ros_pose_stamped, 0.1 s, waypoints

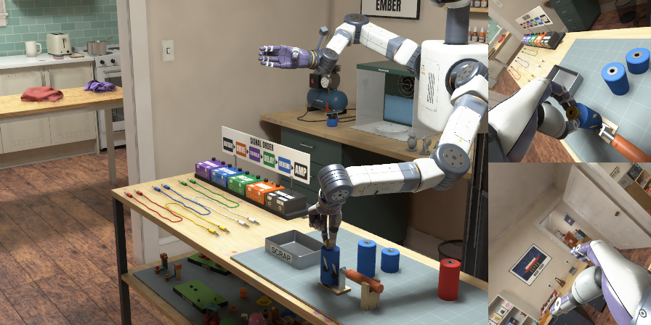R 601 -117 567, 50 87 7, 85 -50 14, 96, tips 15 -12 123, 21 106 124, 4 106 125, -13 107 122, -28 104 102. L 538 449 141, 0 0 -100, -1 100 0, 21, tips 15 -29 124, 24 -65 125, 6 -65 125, -10 -40 64, -21 -39 58. Base. Camera 885 2023 827, -7 -96 -28, -100 8 -1
right_pose: {position: {x: 0.6011, y: -0.1173, z: 0.5667}, orientation: {x: -0.564, y: -0.381, z: -0.657, w: 0.323}}
right_gripper: {position: 0.0960}
right_thumb: {thumb_x: 0.0149, thumb_y: -0.0120, thumb_z: 0.1231}
right_index: {index_x: 0.0211, index_y: 0.1056, index_z: 0.1242}
right_middle: {middle_x: 0.0039, middle_y: 0.1063, middle_z: 0.1253}
right_ring: {ring_x: -0.0126, ring_y: 0.1067, ring_z: 0.1216}
right_little: {little_x: -0.0281, little_y: 0.1044, little_z: 0.1022}
left_pose: {position: {x: 0.5382, y: 0.4491, z: 0.1407}, orientation: {x: 0.007, y: -1.000, z: -0.001, w: 0.002}}
left_gripper: {position: 0.0210}
left_thumb: {thumb_x: 0.0146, thumb_y: -0.0287, thumb_z: 0.1241}
left_index: {index_x: 0.0239, index_y: -0.0645, index_z: 0.1254}
left_middle: {middle_x: 0.0061, middle_y: -0.0647, middle_z: 0.1245}
left_ring: {ring_x: -0.0097, ring_y: -0.0402, ring_z: 0.0641}
left_little: {little_x: -0.0215, little_y: -0.0394, little_z: 0.0576}
base: {forward: 0.0000, left: 0.0000, turn_left: 0.000}

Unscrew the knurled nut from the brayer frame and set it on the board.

right_pose: {position: {x: 0.6002, y: -0.1163, z: 0.5675}, orientation: {x: -0.564, y: -0.382, z: -0.658, w: 0.323}}
left_pose: {position: {x: 0.5373, y: 0.4496, z: 0.1410}, orientation: {x: 0.364, y: -0.932, z: -0.002, w: 0.001}}
left_gripper: {position: 0.0051}
left_thumb: {thumb_x: 0.0166, thumb_y: -0.0424, thumb_z: 0.1195}
left_index: {index_x: 0.0229, index_y: -0.0555, index_z: 0.1233}
left_middle: {middle_x: 0.0059, middle_y: -0.0577, middle_z: 0.1224}
left_ring: {ring_x: -0.0097, ring_y: -0.0402, ring_z: 0.0612}
left_little: {little_x: -0.0205, little_y: -0.0404, little_z: 0.0552}
base: {forward: -0.0001, left: 0.0001, turn_left: -0.001}
